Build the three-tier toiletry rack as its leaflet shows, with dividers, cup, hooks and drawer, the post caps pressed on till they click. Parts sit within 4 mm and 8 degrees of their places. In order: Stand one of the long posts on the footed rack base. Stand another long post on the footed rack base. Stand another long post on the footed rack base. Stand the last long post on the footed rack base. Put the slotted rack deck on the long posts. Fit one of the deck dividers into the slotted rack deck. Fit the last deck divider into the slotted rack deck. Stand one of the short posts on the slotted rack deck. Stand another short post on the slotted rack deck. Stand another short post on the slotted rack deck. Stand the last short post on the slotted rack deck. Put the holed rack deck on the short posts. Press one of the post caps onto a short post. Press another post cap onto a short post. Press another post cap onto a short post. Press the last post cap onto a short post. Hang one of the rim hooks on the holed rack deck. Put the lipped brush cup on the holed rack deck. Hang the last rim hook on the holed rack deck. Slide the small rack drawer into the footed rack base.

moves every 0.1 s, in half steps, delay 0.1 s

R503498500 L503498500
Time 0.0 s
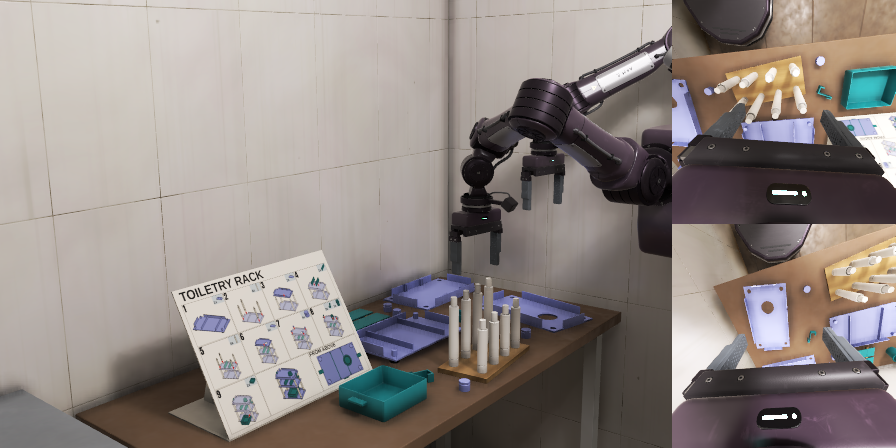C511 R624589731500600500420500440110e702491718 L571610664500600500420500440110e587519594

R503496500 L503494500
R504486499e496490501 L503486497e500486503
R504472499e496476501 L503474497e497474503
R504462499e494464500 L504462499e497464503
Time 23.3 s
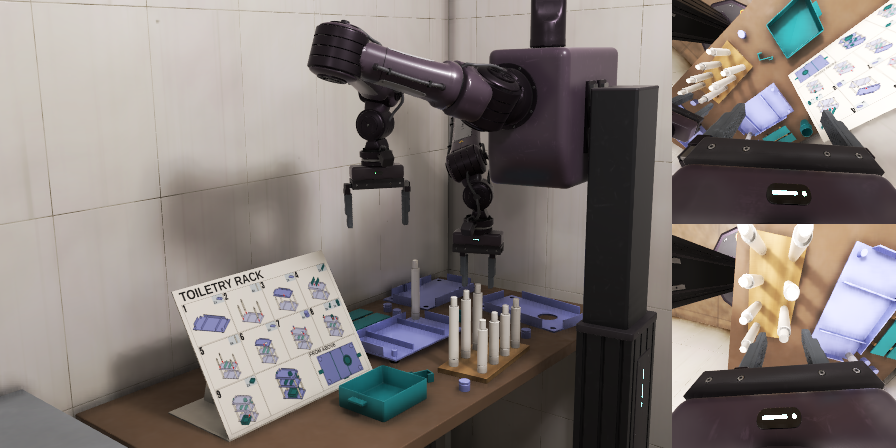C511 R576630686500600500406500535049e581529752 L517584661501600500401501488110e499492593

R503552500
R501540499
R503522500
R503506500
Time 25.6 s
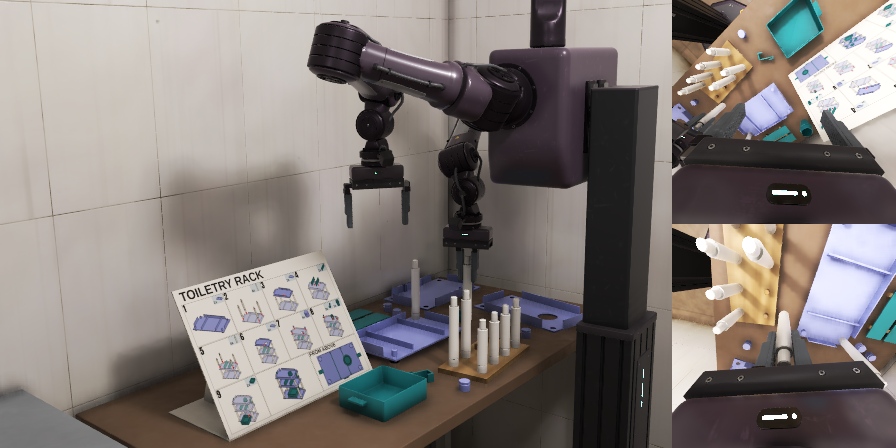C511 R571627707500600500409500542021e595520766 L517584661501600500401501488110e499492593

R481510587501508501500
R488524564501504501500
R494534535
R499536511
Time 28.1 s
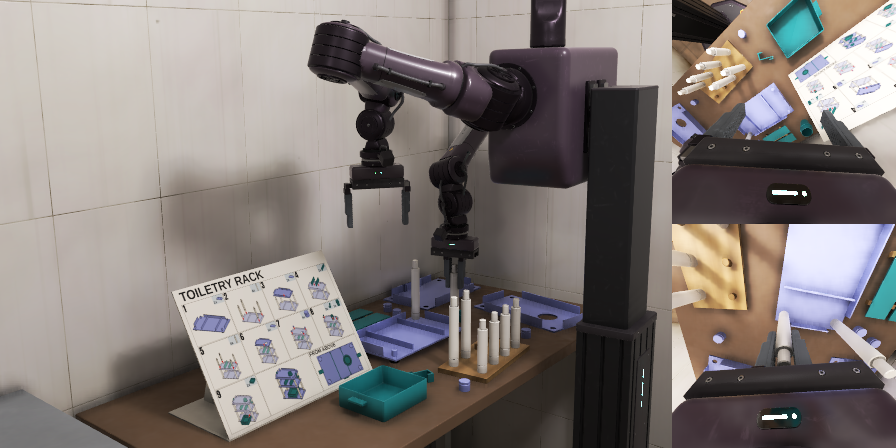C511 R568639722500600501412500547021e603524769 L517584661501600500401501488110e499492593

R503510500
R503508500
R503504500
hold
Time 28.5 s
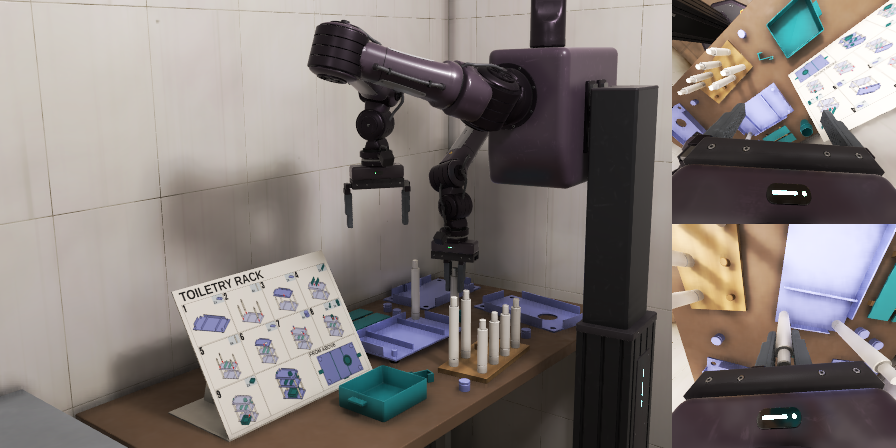C511 R568640722500600501412500547021e602525769 L517584661501600500401501488110e499492593

hold
R501500501500500500519
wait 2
R501500499
hold
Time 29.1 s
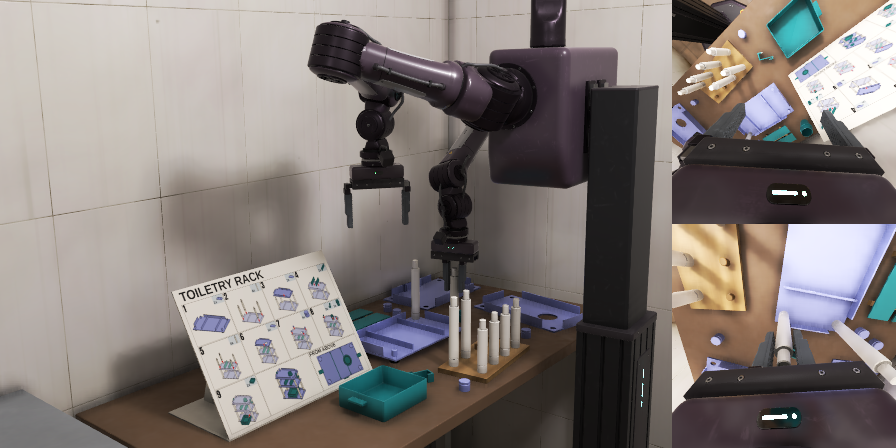C511 R567640722500600500412500547039e602525769 L517584661501600500401501488110e499492593

hold
R503488500
R503466500
R501442499
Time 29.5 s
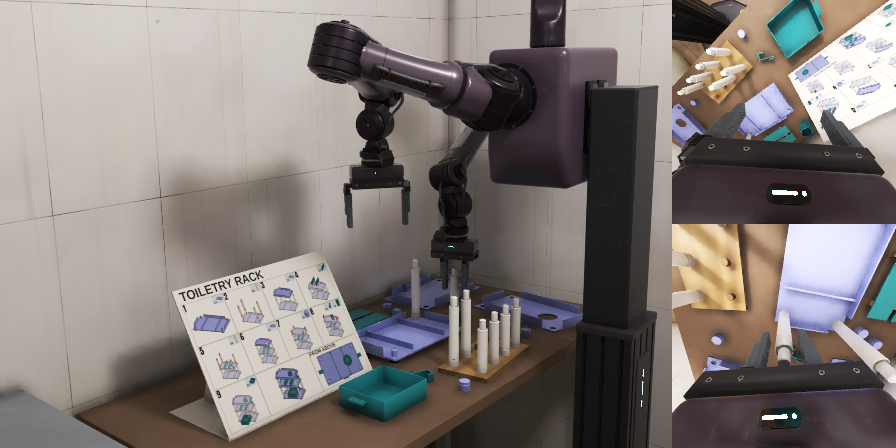C511 R568637722500600501412500547040e603523770 L517584661501600500401501488110e499492593

R503422497e509448510
R510412494
R521410484
R528426480
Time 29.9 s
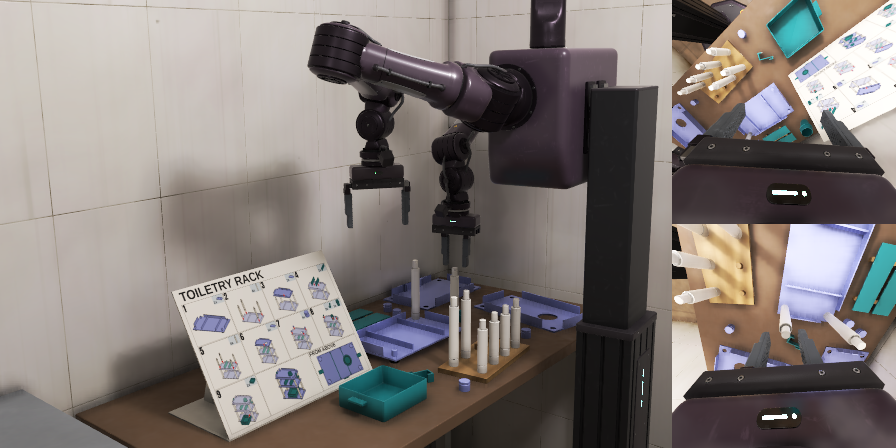C511 R569619720499600500412499547040e607512772 L517584661501600500401501488110e499493593

R527450482
R518472487
hold
hold
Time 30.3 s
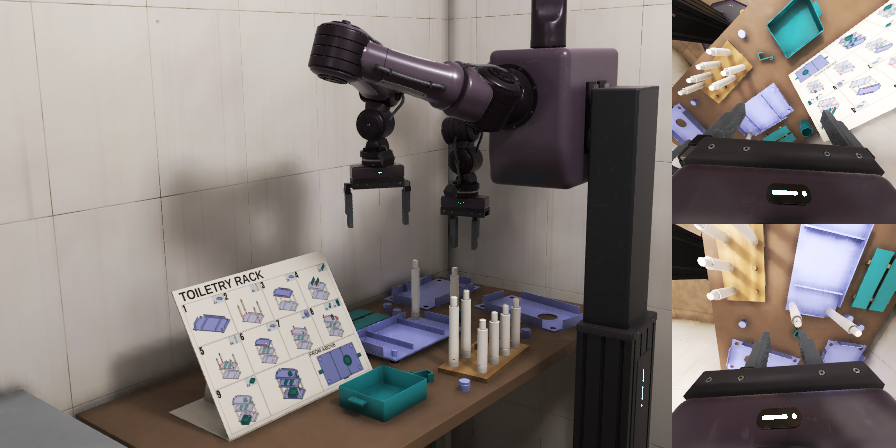C511 R573611717500600501412499547040e608508772 L517584661501600500401501488110e499493593

R503500500
hold
B500500505
B500500518
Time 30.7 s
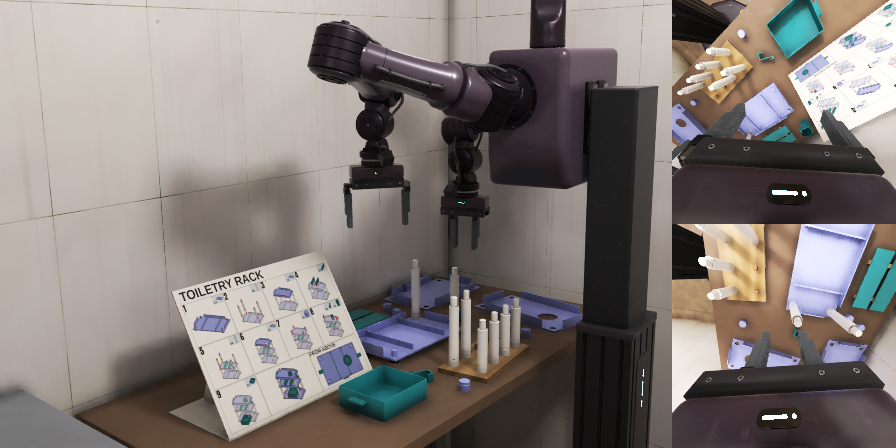C511 R573611717500600500411500546040e608508772 L517584660501600500401501487110e499493592

B500500536
B501499550
B501499558
R500498497 B501500558
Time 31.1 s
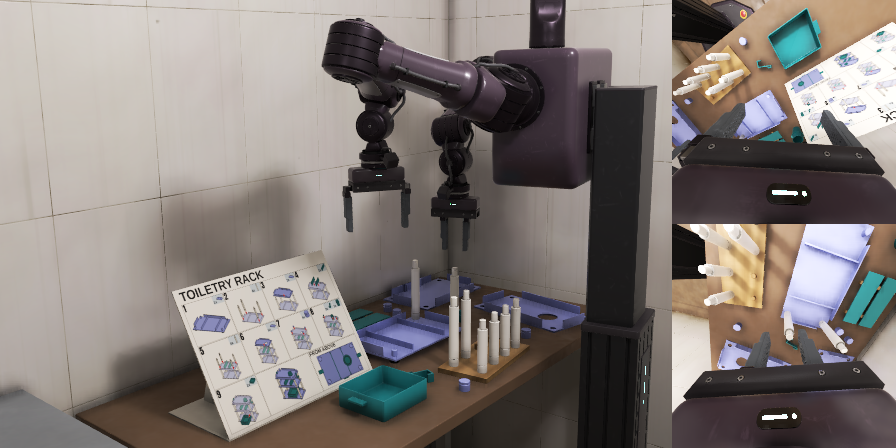C511 R563611711500600500406500534040e590508770 L516584647501600500404501473110e508493577

B501500550
B500499537
B500500519
hold
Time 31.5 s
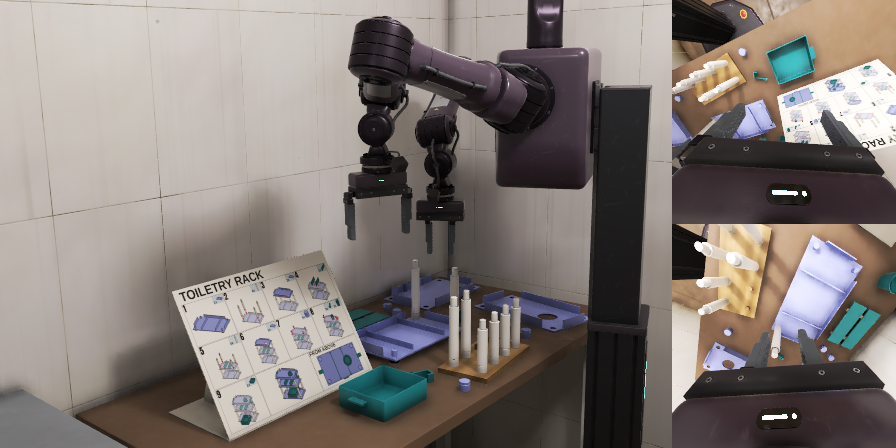C511 R556611704500600501403500522040e576508766 L516584635501600500407501462110e517493565

hold
hold
hold
hold
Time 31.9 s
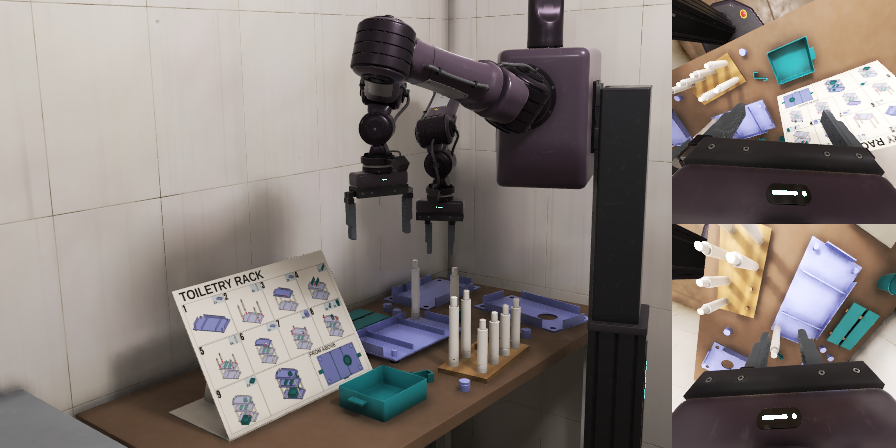C511 R556611705500600500403500523040e576508766 L516584635501600500407501463110e516493565

R511508477500498500510
R521518452500496500500
R527528428500492500500
R532534413500488500500
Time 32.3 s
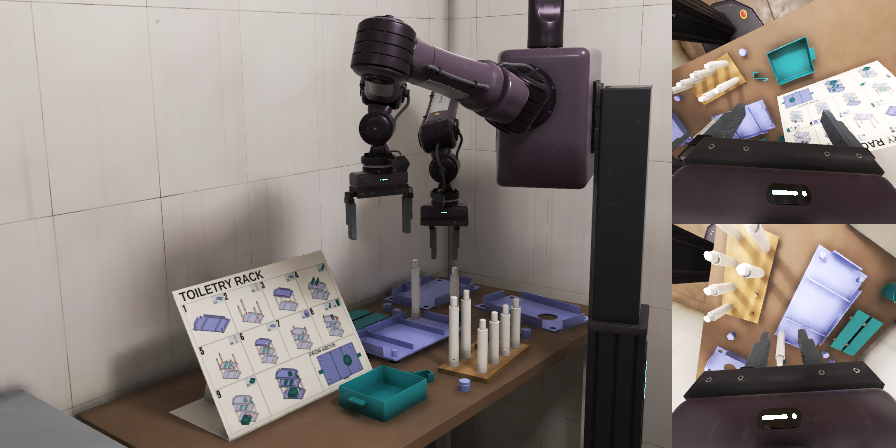C511 R560615695500600500402500519044e568512759 L516584635501600500407501463110e516493565

R535536407500488500500
R533534414499488501500
R528526435499492501500
R519516459500496500500
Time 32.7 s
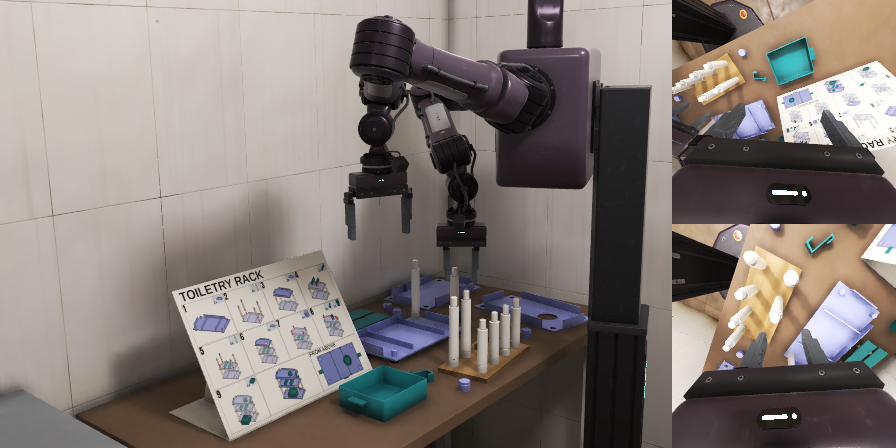C511 R566623677500600500401500511050e555522742 L516584635501600500407501463110e516493565

R512508481
hold
hold
hold
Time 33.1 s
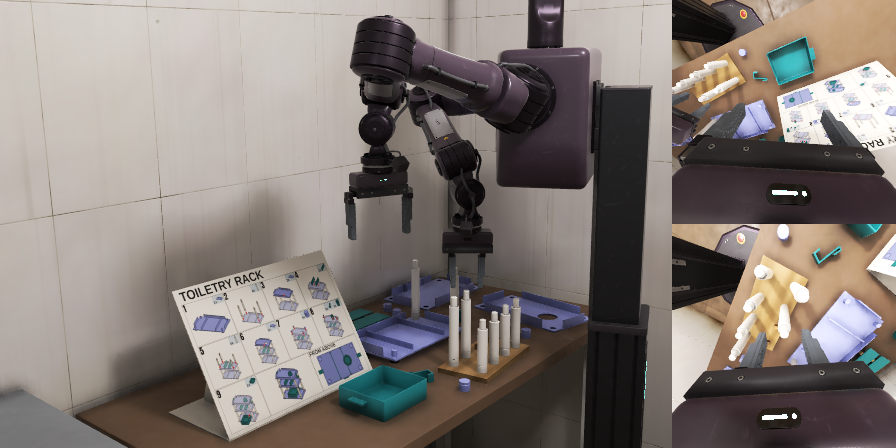C511 R567624674500600501401500510050e554524739 L516584635501600500407501463110e516492565

hold
R501522501
R501546501
R501556501499500501500
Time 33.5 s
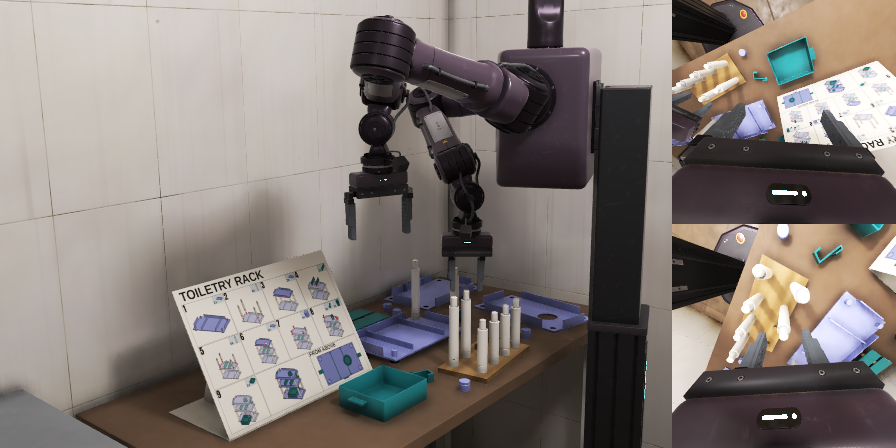C511 R567627674500600501401500510050e554525739 L516584635501600500407501463110e516493565

R501558501
R504552502
R503540500
R503522500
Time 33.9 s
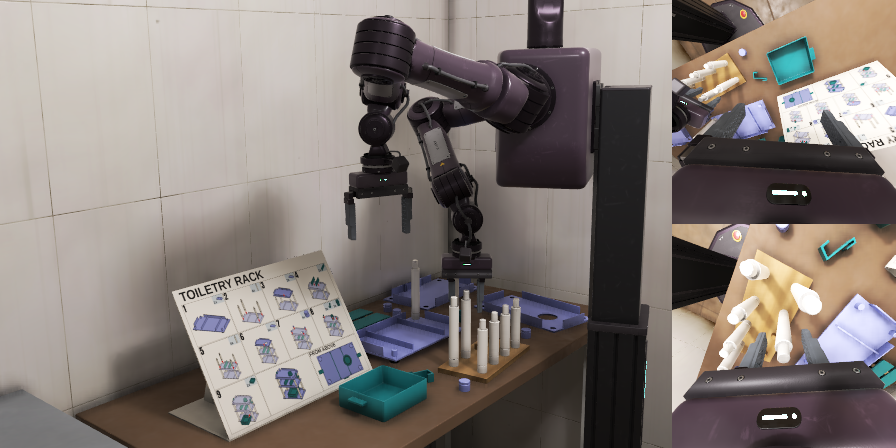C511 R567639674500600500401500510050e555533738 L516584635501600500407501463110e516493565

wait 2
R503498500500500500460
R503498500500500500460
R503498500500500500460
hold
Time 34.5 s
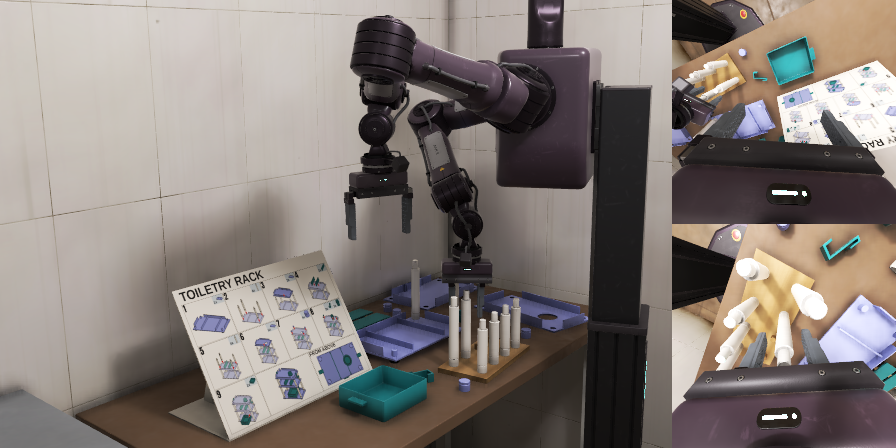C511 R567641674500600500401500510050e555534737 L516584635501600500407501463110e516493565

R501500501500500500460
R501500501500500500468
hold
hold
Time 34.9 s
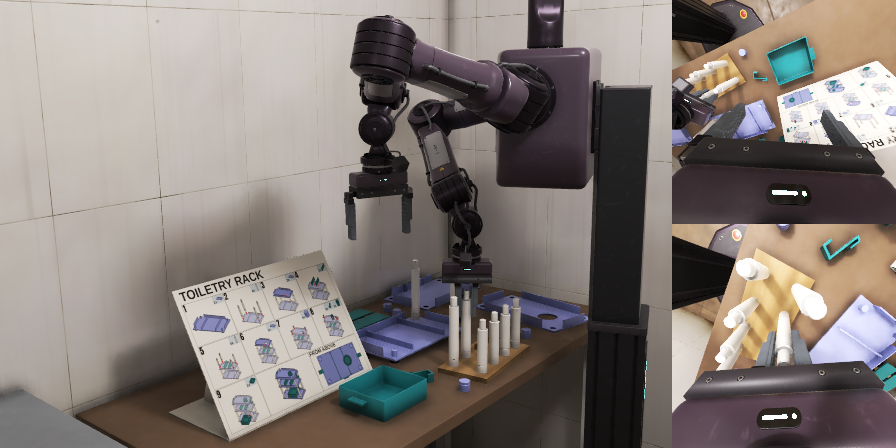C511 R567641674500600500401500510020e555534738 L516584635501600500407501463110e516493565

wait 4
R503478500
R499458501
R485454508
R468458512500502500500
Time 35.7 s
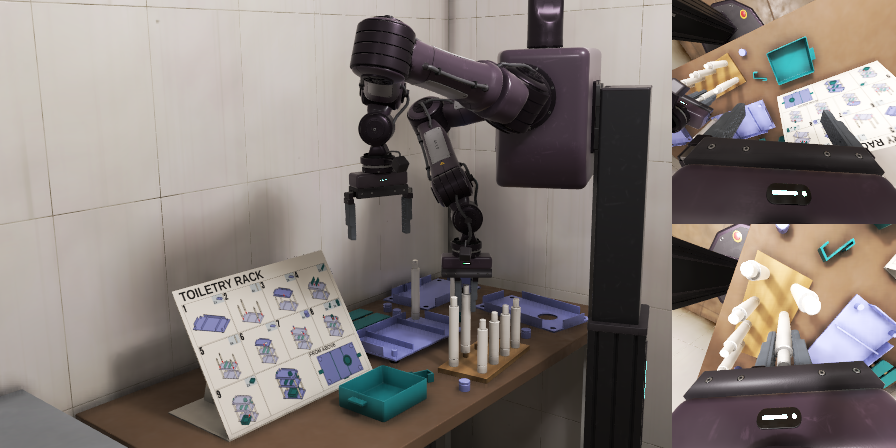C511 R566635675500600500401500510020e555530739 L516584635501600500407501463110e516493565

R442466525500504500500
R422476532
R410482534500504500500
R406486536499506501500e506470516
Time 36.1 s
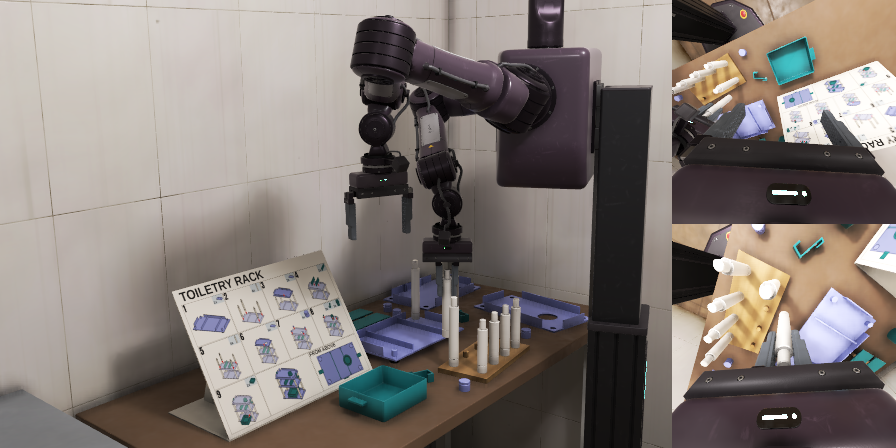C511 R552629680500600500401500512020e557522744 L516584635501600500407501463110e516493565

R406488536499508501500
R407492537500508500500
R407494537500506500500
R406496536500506503500
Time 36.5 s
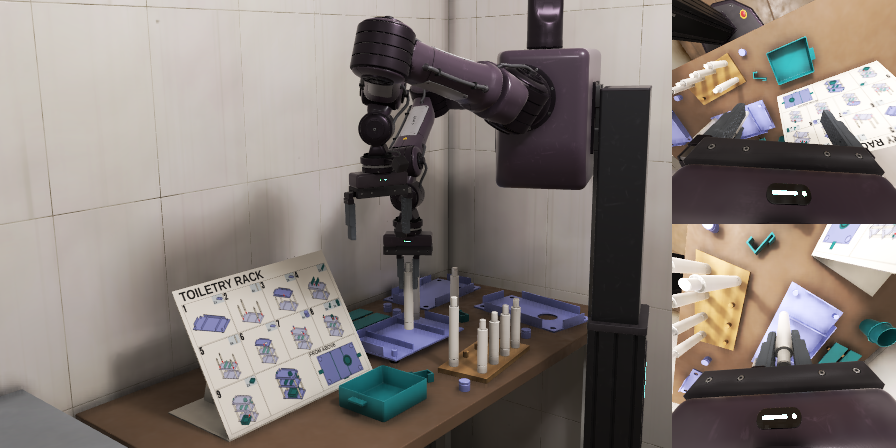C511 R530627688501600500402501518020e557518745 L516584635501600500407501463110e517493565

R406500536500506503500
R410506534500504500500
R426516531500504500500
R445524522
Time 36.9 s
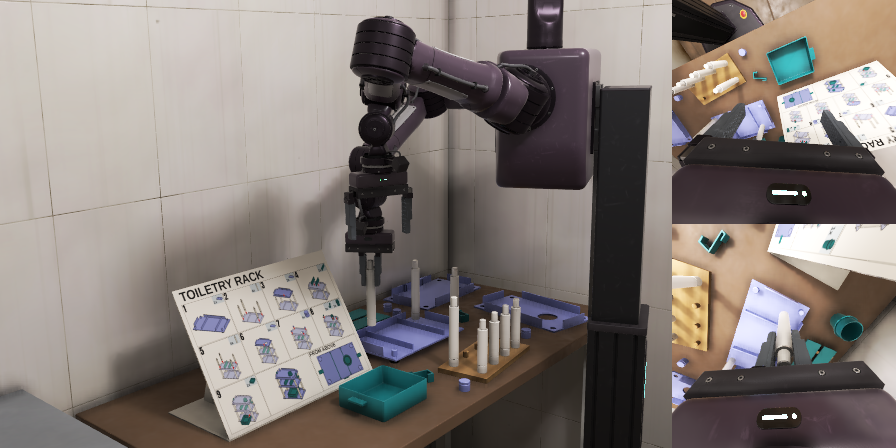C511 R509628696501600499402501522020e554520740 L516584635501600500407501463110e517493565

R471530512
R494530505
R503520503
hold
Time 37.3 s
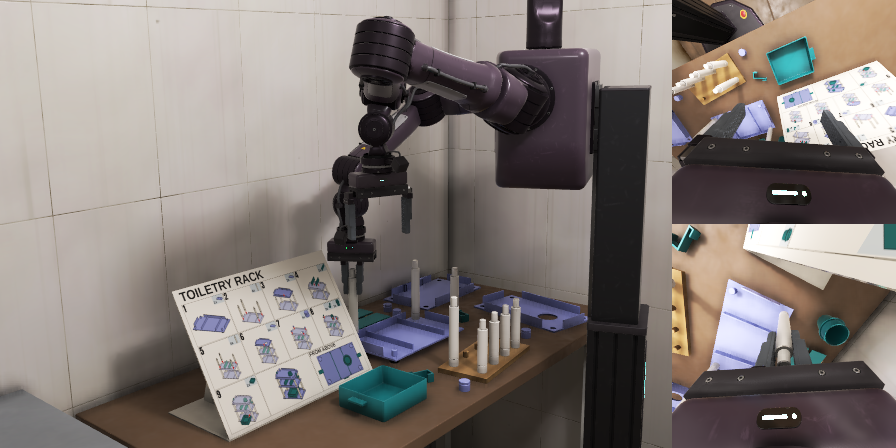C511 R503634698500600499403500522020e553523737 L516584635501600500407501463110e517493565

hold
hold
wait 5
R504502502
R504506502
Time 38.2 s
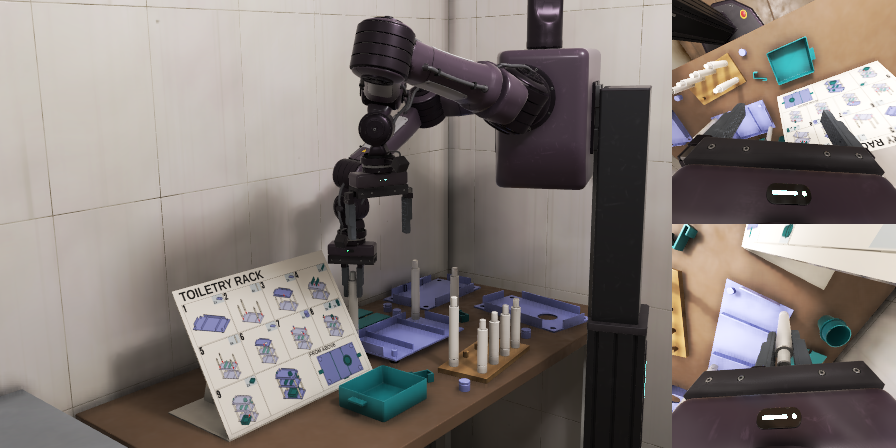C511 R503635698500600499403500522020e553524737 L516584635501600500407501463110e517493565

R504508502
R503508500
R503510500
R503510500
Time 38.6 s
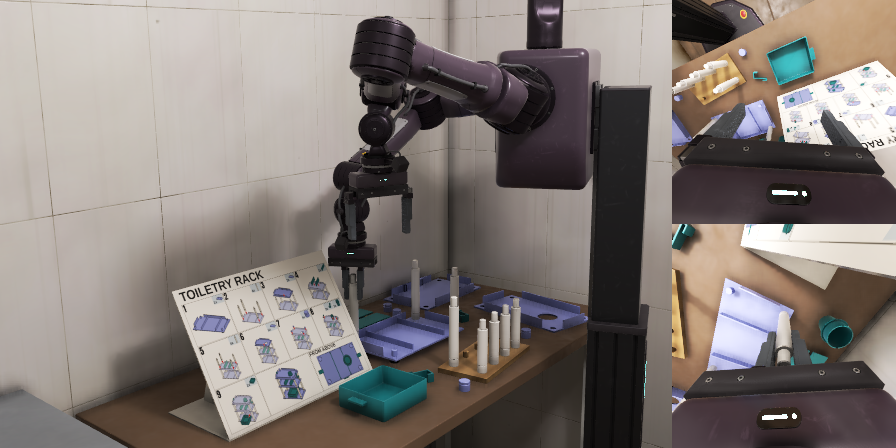C511 R503637698500600500403500522020e552525736 L516584635501600500407501463110e517493565

R503508500
R503508500
R503508500
R503508500
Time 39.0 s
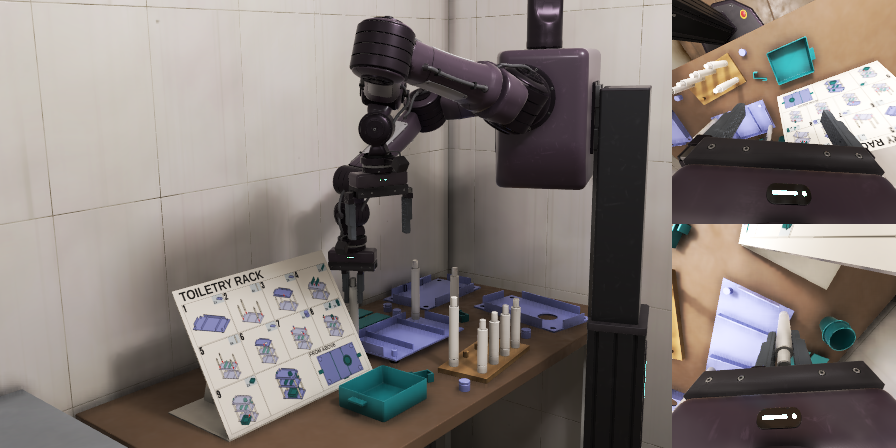C511 R503639698500600500403500522020e552527735 L516584635501600500407501463110e517493565

R503506500
hold
hold
R503500500499500501519
hold
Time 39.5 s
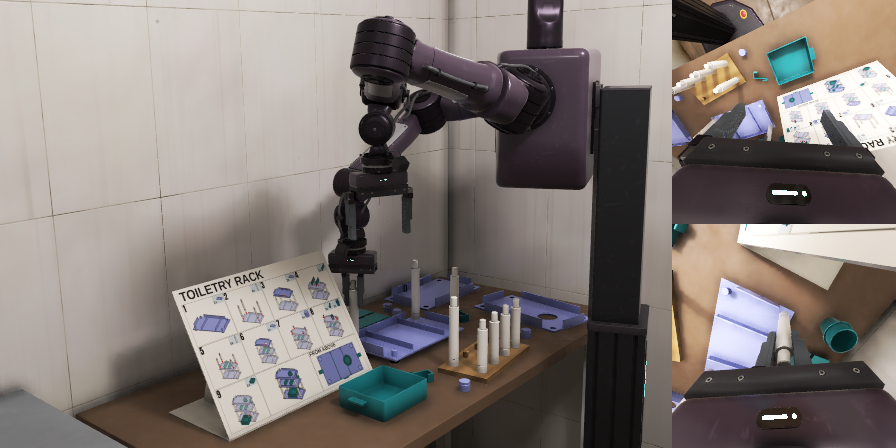C511 R503640698500600500403500522020e552527735 L516584635501600500407501463110e517493565

hold
hold
hold
hold
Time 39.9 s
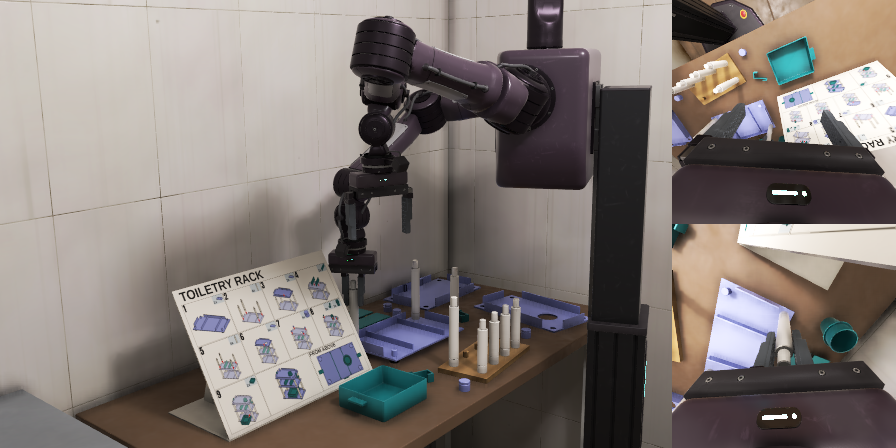C511 R503641698500600500403500522038e552527735 L516584635501600500407501463110e517493565

hold
hold
R501486501
R501464501
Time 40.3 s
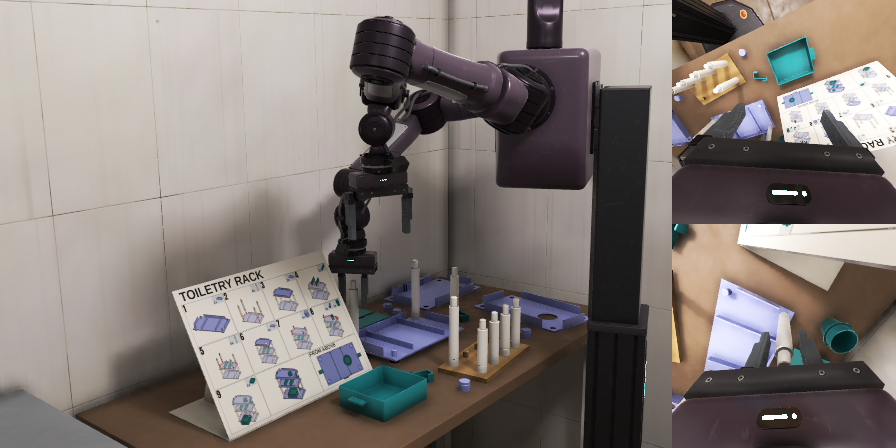C511 R503640698500600499403500522039e553527735 L516584635501600500407501463110e517493565

R504442502
R504422502
R516424500500500500510
R537444497
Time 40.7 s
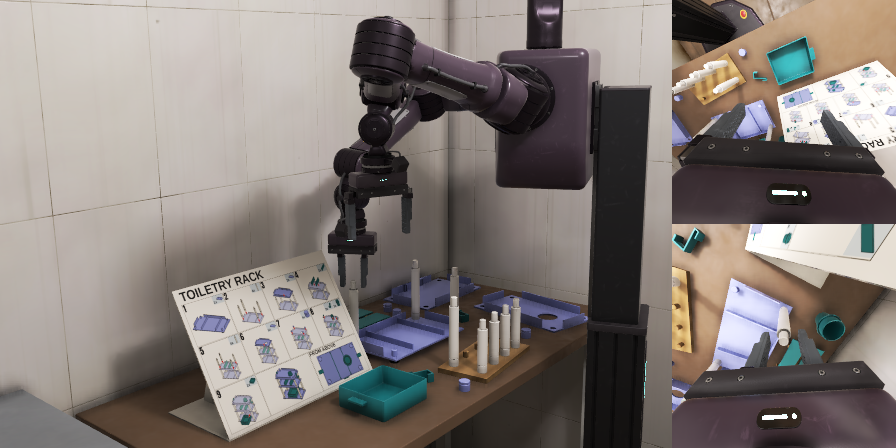C511 R504625698499600499403499522039e554517740 L516584635501600500407501463110e517493565

R564464491501496499500
R588478481501494499500
R602488473500494500500
R607492469500492500500
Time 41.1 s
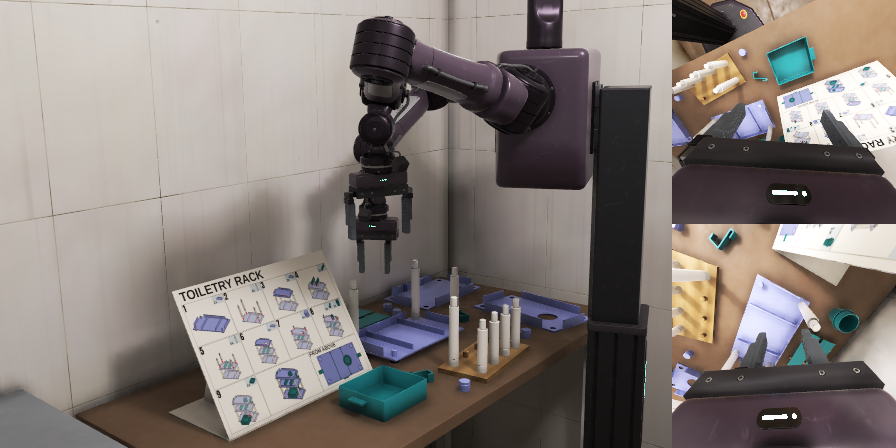C511 R519619695500600500402500519049e557514746 L516584635501600500407501463110e517493565

R606494462500492500500e506494510
R602498455500492500500
R594504446500492497500
R586510434500494497500
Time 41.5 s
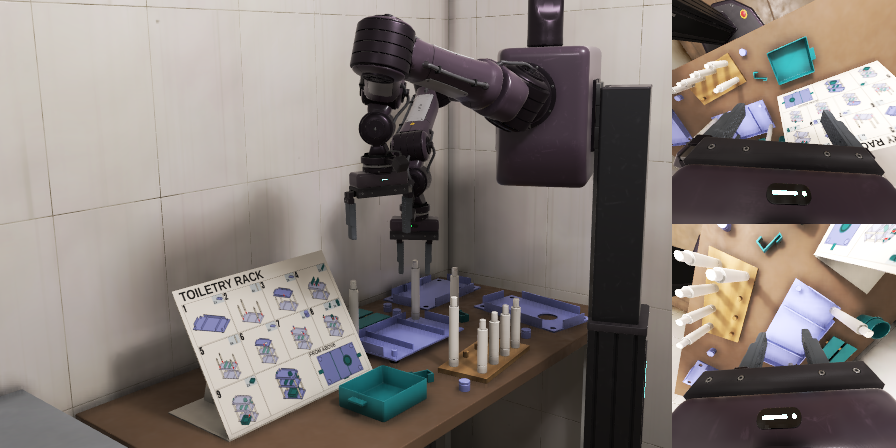C511 R544619684500600500401500512049e558514747 L516584635501600500407501463110e516492565

R573512422500496500500
R562516416
R544518423
R526514445
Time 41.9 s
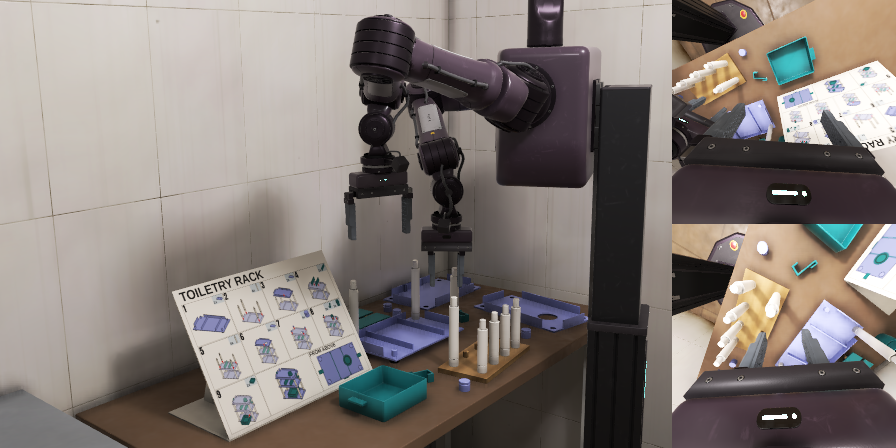C511 R556622668500600500401500511049e552520736 L516584635501600500407501463110e516492565

R515508468
hold
R503500500
hold
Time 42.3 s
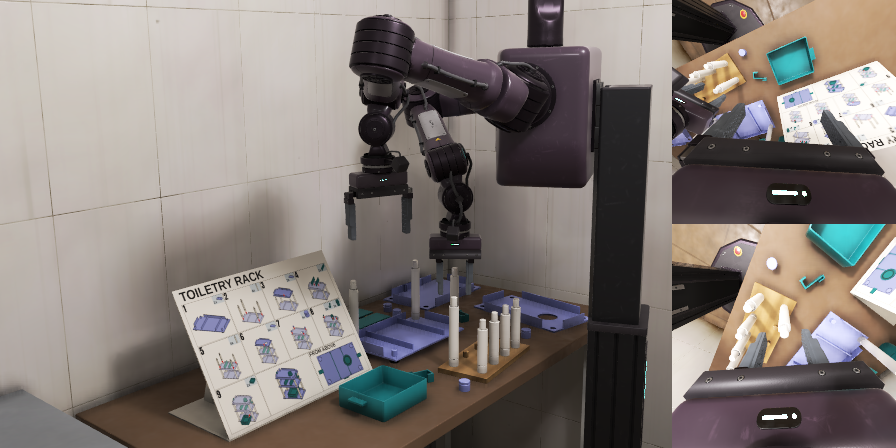C511 R559624662500600500401500511049e550524728 L516584635501600500407501463110e516492566

hold
hold
R503522500
R501546501500498500500
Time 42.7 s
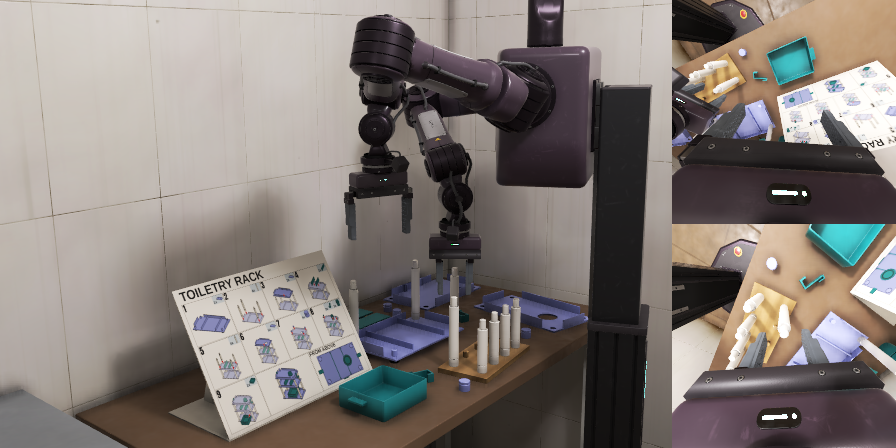C511 R558626662500600500401500511049e550525728 L516584635501600500407501463110e516492565

R503556503
R503558500
R503552500
R503540503
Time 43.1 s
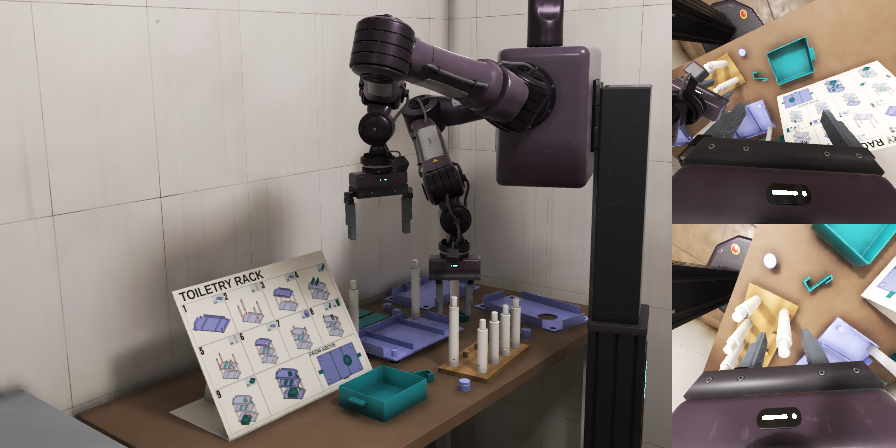C511 R558638662500600500400500510049e550532725 L516584635501600500407501463110e516492565

R503522503
hold
hold
R503498500500500500460
R503498500500500500460
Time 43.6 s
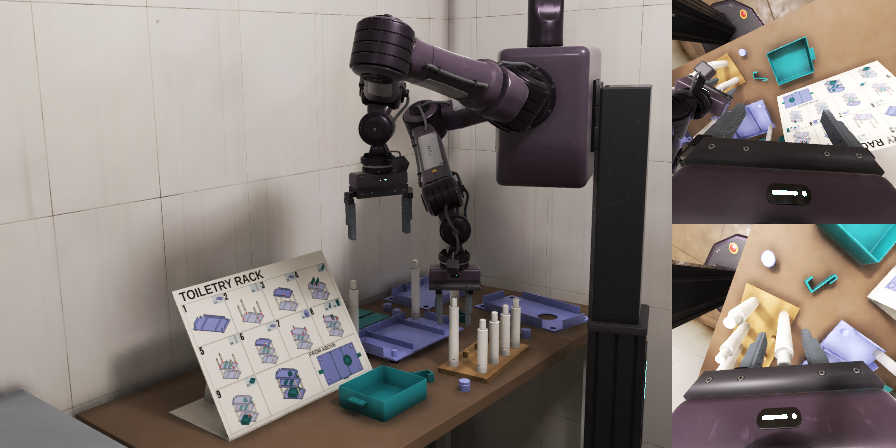C511 R558641662500600500400500510049e551534725 L516584635501600500407501463110e516492565

R503498500500500500460
hold
R501500501500500500460
hold
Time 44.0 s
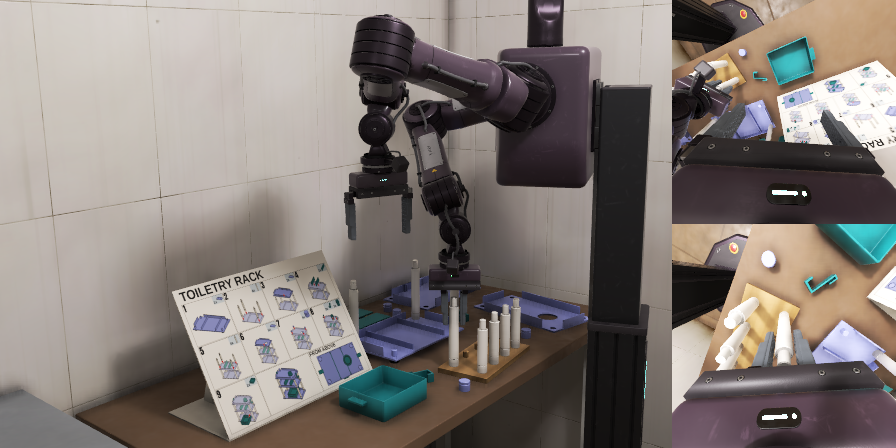C511 R558641662500600500400500510021e551534725 L516584635501600500407501463110e516492565

hold
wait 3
R503478500 L486498494500498500500
R500456503 L467498487500496500500
R485448508500502500500 L448498477500490500500
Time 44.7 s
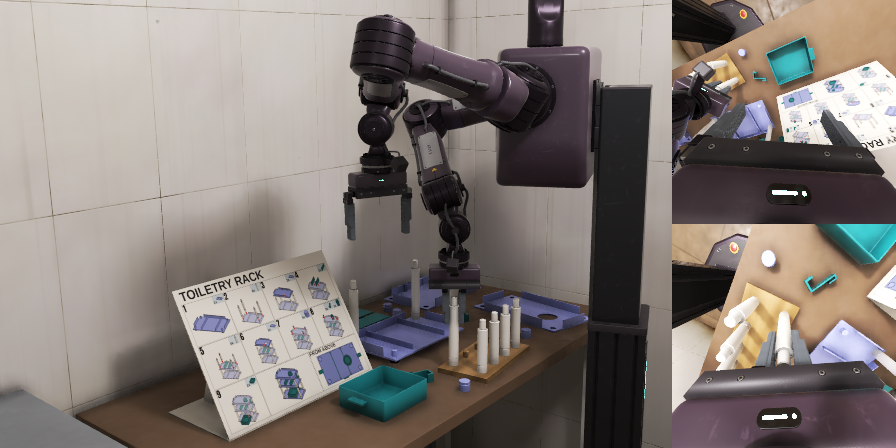C511 R558638662500600500400500510020e550531726 L514584634501600500408501462110e517493564

R465450518500504500500 L435498472500484503500
R439460530500508500500 L432498472500484503500
R417472539500510500500 L439498474499486501500
R407482543499510499500 L456498483500490500500
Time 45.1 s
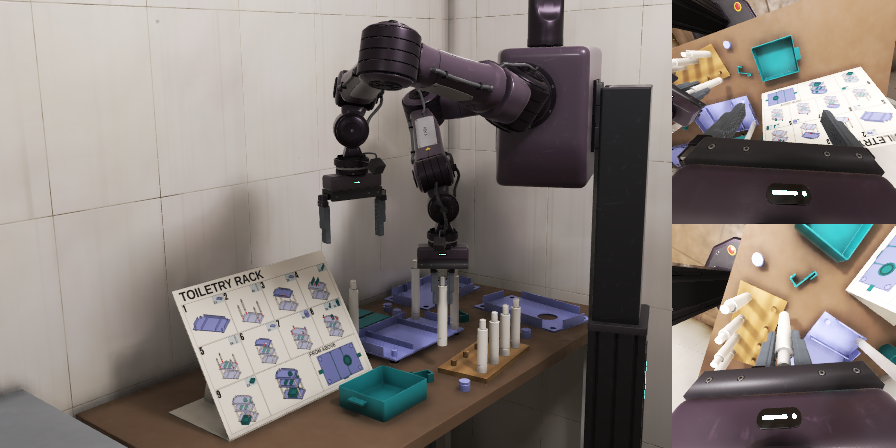C511 R548628667500600500401500514020e551523733 L499584628500600500412500452110e519495560

R408492544499512501500 L472498490
R423510537500510503500 L489498494499498501500
R443526526
R471534515500502500500
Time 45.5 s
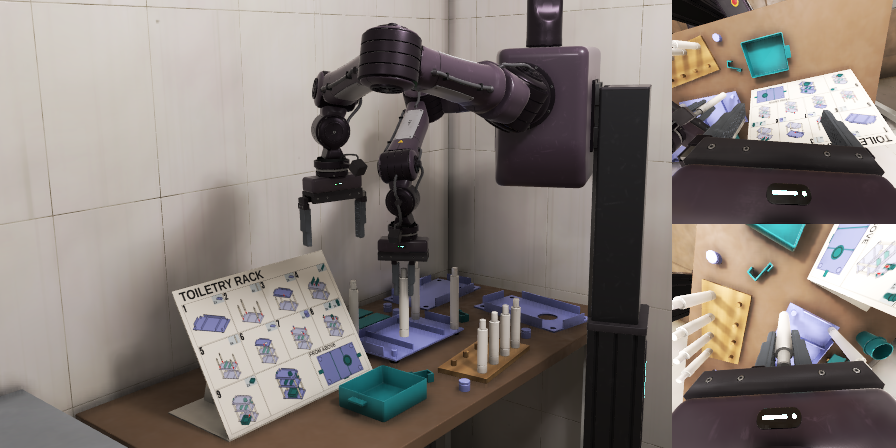C511 R528629675500600500402500522020e552522735 L493584626500600500414500449110e519496559

R493534507
R503522500
hold
hold
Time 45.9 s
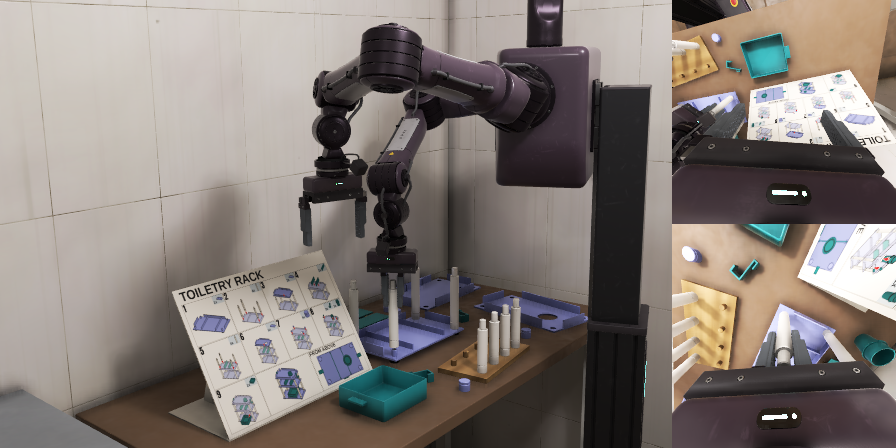C511 R526635677501600500403501522020e552525734 L493584625500600500414500449110e519496559

hold
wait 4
R503500503
R503502503
R504506502
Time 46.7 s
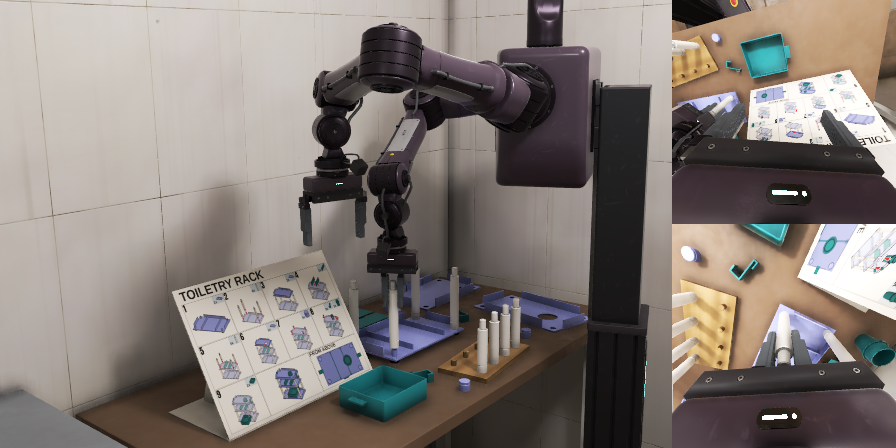C511 R526635677500600500403500522020e552525734 L493584625500600500414500449110e519496559

R504508502
R503508500
R503508500
R503508500
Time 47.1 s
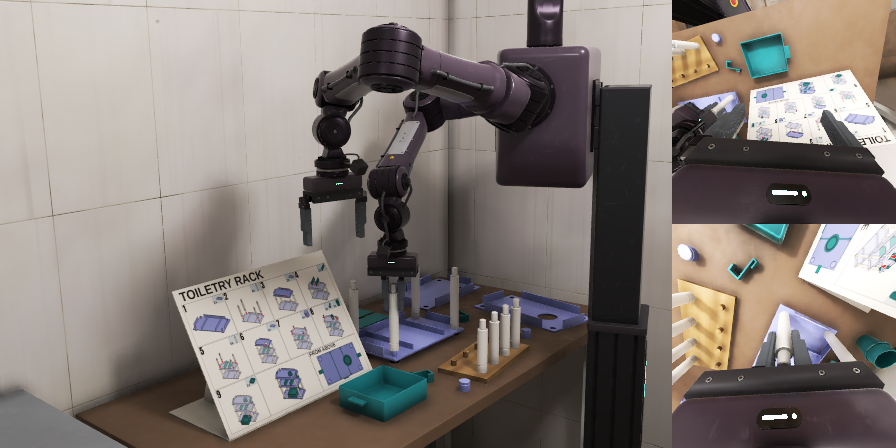C511 R526637677500600500403500522020e552526733 L493584625500600500414500449110e519496559

R503508500
R503508500
R503508500
R503510500499500501500
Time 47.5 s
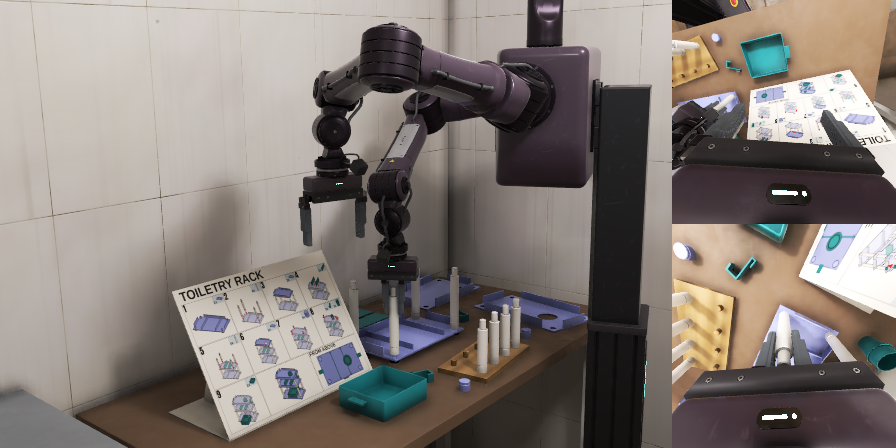C511 R526640677500600500402500522020e552528732 L493584625500600500414500449110e519496559

R503508500
hold
hold
R503498500
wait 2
